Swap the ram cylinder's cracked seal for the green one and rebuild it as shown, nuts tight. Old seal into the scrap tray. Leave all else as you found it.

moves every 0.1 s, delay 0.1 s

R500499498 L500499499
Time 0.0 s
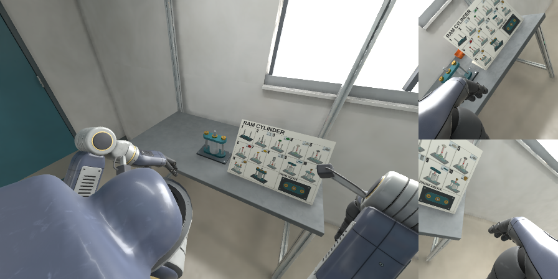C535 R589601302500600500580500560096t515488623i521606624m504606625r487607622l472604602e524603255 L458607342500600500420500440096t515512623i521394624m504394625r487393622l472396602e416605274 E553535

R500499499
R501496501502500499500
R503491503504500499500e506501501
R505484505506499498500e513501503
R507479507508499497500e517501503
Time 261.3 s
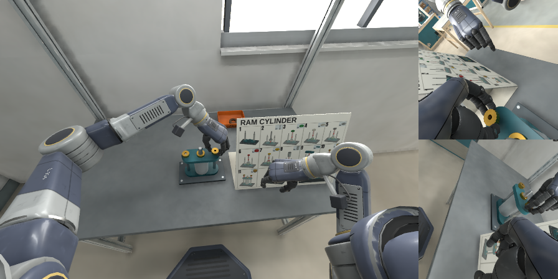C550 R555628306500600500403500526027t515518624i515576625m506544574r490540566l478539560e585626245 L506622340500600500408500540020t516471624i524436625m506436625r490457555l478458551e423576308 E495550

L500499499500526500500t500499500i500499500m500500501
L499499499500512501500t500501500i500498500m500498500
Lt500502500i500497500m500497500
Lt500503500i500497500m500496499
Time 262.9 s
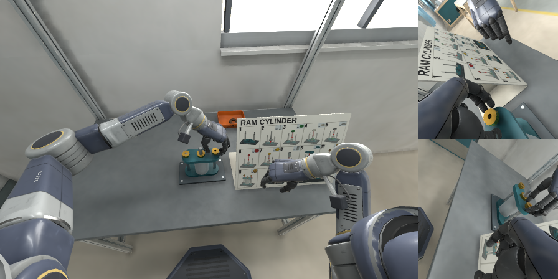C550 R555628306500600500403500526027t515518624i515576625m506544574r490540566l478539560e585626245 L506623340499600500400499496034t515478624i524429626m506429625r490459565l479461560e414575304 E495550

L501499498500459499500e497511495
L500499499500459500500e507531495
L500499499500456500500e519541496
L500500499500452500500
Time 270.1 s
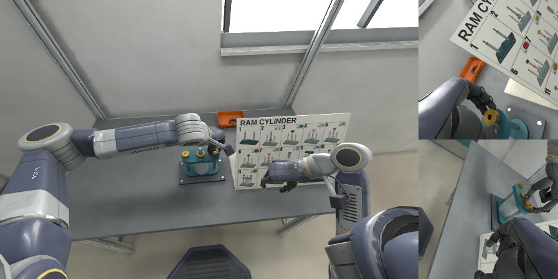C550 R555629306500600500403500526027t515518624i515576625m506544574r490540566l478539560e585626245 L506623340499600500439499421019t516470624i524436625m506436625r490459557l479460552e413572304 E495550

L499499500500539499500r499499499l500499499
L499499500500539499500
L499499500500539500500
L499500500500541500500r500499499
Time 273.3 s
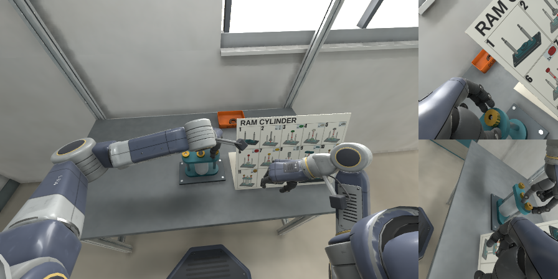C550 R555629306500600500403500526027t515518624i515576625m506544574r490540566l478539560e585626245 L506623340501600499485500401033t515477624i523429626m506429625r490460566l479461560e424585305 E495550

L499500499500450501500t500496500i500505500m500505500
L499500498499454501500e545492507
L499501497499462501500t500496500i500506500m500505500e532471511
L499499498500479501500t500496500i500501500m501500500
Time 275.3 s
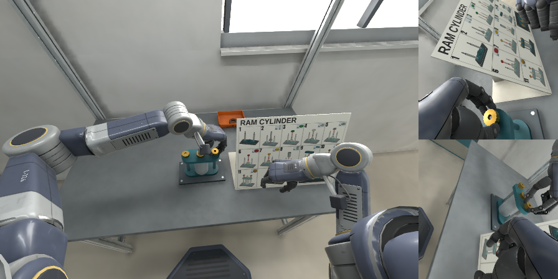C550 R555628306500600500403500526027t515518624i515576625m506544574r490540566l478539560e585626245 L506623340499600501406499465019t516470624i524436626m506436625r490459557l478459551e410573303 E495550

L499500500499542500500r499499499
L499500500499548500500e532505514
L500499500499551500500
L500499500500552500500
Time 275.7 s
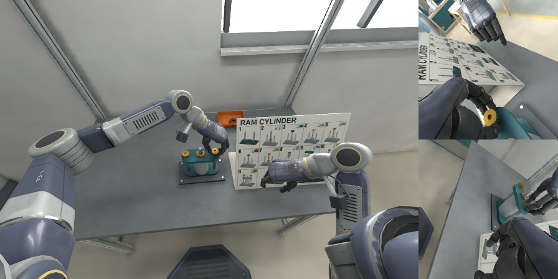C550 R554628306500600500403500526027t515518624i515576625m506544574r490540566l478539560e585626245 L506623340500600501402499522019t516470624i524436626m506436625r490458556l478458551e418576306 E495550

L500499499500543500500t500491497i499506498m500504498e544490514
L500499499499526500500t499500500i500501500m500500501
L499499499499512500500t500501500i500498500m500498500
Lt499502500i500497500m500497500
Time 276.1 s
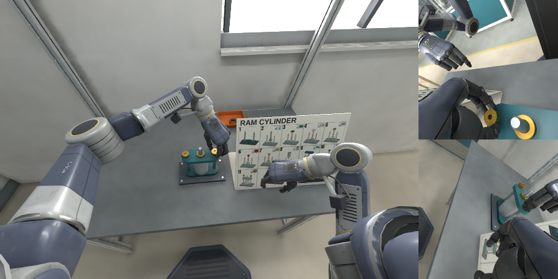C550 R554629306500600500403500526027t515518624i515576625m506544574r490540566l478539560e584626245 L506623340500600501432500573021t516471624i524435626m506435625r490458556l478458551e434573311 E495550

L499500498500501501500t500503500i500497500m500496500
Lt499505500i500494500m500495500r500501502l500501501
L500499498i500496500r500501506l500501503
Lm500499500r500500505l500501503
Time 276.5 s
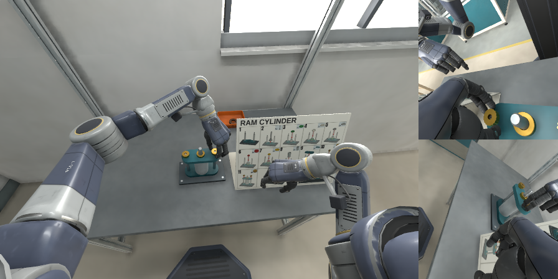C550 R554629306500600500403500526027t515518624i515576625m506544574r490540566l478539560e585626244 L506623340500600501435500576031t515475624i524429626m506429625r490459557l478459552e436573312 E495550

Lr500500503l501501506
Lt500501500r500500502
Lr500500502l501501504
Lr500500502
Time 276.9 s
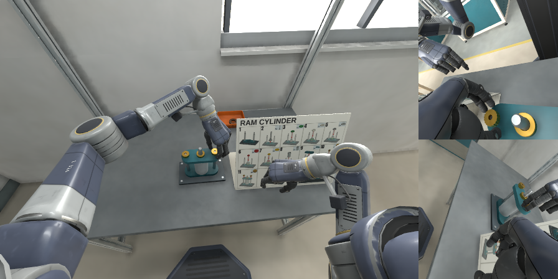C550 R554629306500600500403500526027t515518624i515576625m506544574r490540566l478539560e585626245 L506623340500600500435500576034t515477624i524428626m506429625r490459562l479460557e436573312 E495550

Lr500500502
Lr500500502
L500500498500496500500
L500500498500478500500r500501501
L499499499500458500500e458509488
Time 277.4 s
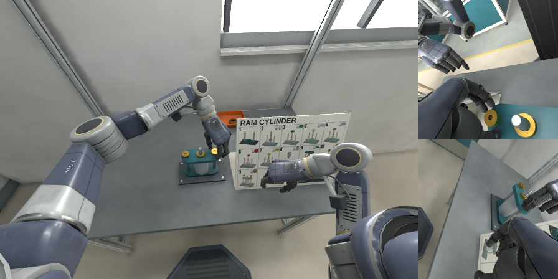C550 R554629306500600500403500526027t515518624i515576625m506544574r490540566l478539560e584626244 L507623340499600500430499571034t515478624i524428626m506429625r490459565l479461559e432575311 E495550

L497499499501449499500
L498499498501448499500e456501483
L500498498500452499500m500499500
L500498498500458499500
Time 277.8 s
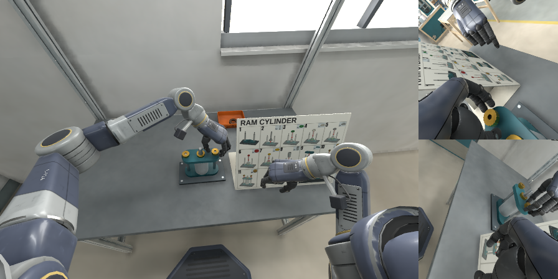C550 R555628306500600500403500526027t515518624i515576625m506544574r490540566l478539560e585626245 L506623340499600500400499505034t515478624i524428626m506429625r490460566l479461559e414575304 E495550

L500500498500461499500e485485495
L500500499500462499500e493496497
L500499499500462499500e503519497
L500499498500459500500e514538497
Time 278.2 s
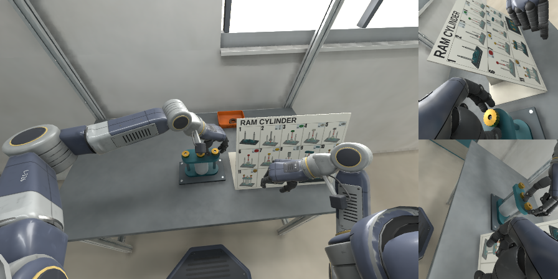C550 R554628306500600500403500526027t515518624i515576625m506544574r490540566l478539560e585626245 L506623340500600500411500454034t515478624i524428626m506428625r490460566l479461559e409572303 E495550

L500499499500454500500e525533502
L500500500500449500500
L500500499500447501500
L501500499500447501500t500499500i499503499m500501500e549503516
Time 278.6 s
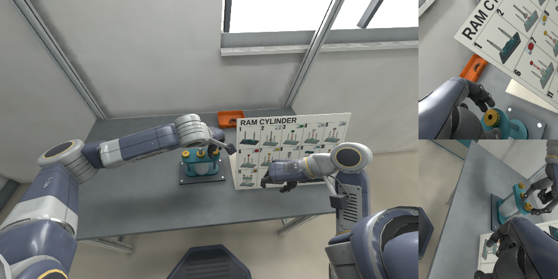C550 R555628306500600500403500526027t515518624i515576625m506544574r490540566l478539560e585626245 L506623340501600500460500408034t515478624i524428626m506428625r490460566l479461559e418584303 E495550

L500500499500447501500t500492499i499506499m500504499r500500499l500500499
L499499499500449501500t500494500i500506500m500506500r500500501l500500501e552501509
L499500498499453501500t500497500m500509500r500500501l500500501
L500500498499458501500t500503500i500504500m500504500e537476510
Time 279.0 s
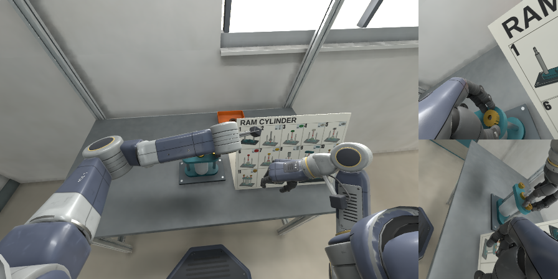C550 R554628306500600500403500526027t515518624i515576625m506544574r490540566l478539560e585626245 L507623340501600500537500407025t515473624i523433625m506432625r490460565l479461559e439586308 E495550

L499501498499473501500t500499500i500501500m500500499e521471510
L499499498500490501500t501490498i499505499m500505498r500499498l500500498
Lt502482495i499508497m500508496r500500497l501500497
L499499498500502500500t502481494i498510496m500510496r500500497e499494502
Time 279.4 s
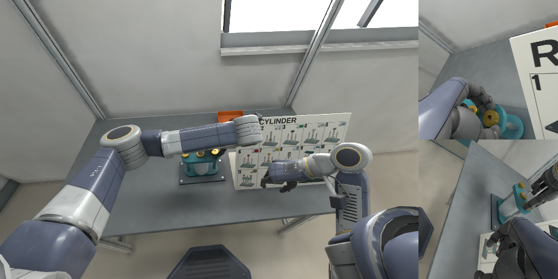C550 R554629306500600500403500526027t515518624i515576625m506544574r490540566l478539560e584626245 L507623340500600500571500429021t515471624i524436626m506434625r490460565l478461559e449579311 E495550

L499499499500519500500t501481494i498511496m500511496r500500497l501499497e482484504
L499498499500540500500r500500497e463481503
L498499498500550500500i499511497r500500497l500500498
L498499498500551500500r500500497l500500498
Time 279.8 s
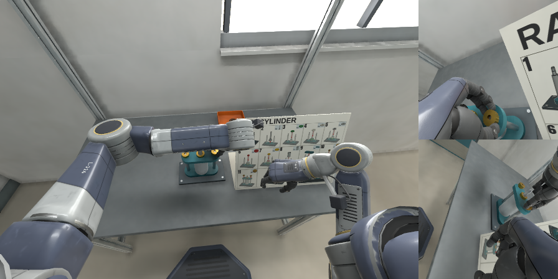C550 R554629306500600500403500526027t515518624i515576625m506544574r490540566l478539560e584626245 L507623340500600500547500411020t515470624i523436625m506435625r490460562l479460556e441574312 E495550

L499499499500551500500
L499499499500551500500i498510497r500499497l500499498
L499499499500549500500e458497484
L499499499500545500500
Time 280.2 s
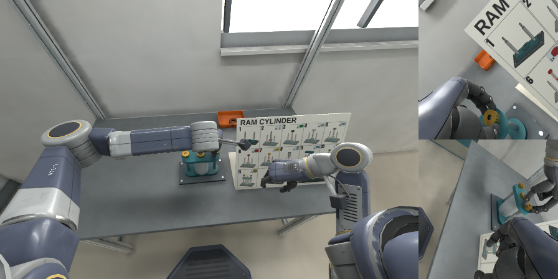C550 R555628306500600500403500526027t515518624i515576625m506544574r490540566l478539560e585626245 L507623340499600500471500404020t515470624i524437625m506435625r490460559l479460553e420573308 E495550

L499499499499542499500r500499499l500499498
L499499499499540499500
L499499500500538499500
L499499500500538499500r499499499
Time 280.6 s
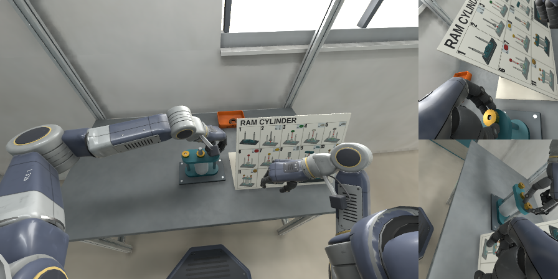C550 R555629306500600500403500526027t515518624i515576625m506544574r490540566l478539560e585626245 L506623340499600500419499442020t515470624i524437625m506435625r490458557l478459551e410572303 E495550

L499499500500539499500e509509503
L499499500500541500500
L500499500500546500500
L500499500500550500500
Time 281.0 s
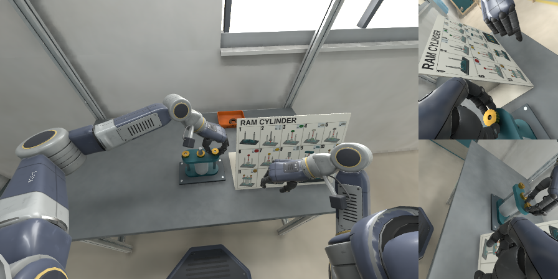C550 R555629306500600500403500526027t515518624i515576625m506544574r490540566l478539560e585626245 L506623340499600500400499498020t516470624i524437625m506435625r490458556l478458551e413575304 E495550

L500499500500552500500e546493518
L500499499500547500500t500487496i499507498m500506498
L500499499500531500500t500497500i500502500m500502500
L500499499500516500500t500501500i500499500m500499500
